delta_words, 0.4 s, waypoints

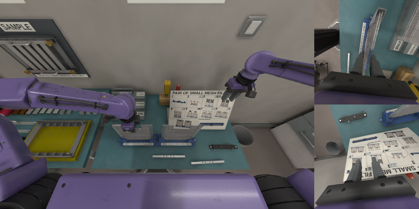R 376 438 348, 0 100 0, -100 0 0, 31. L -123 517 213, 0 100 0, 0 0 100, 22. Base. Head 0 55. Camera 1449, 0 82 57, 100 0 0

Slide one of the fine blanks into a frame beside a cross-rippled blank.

R right 0 L left 11 up 68 away 14 tipaway 0 B500500500 E500500
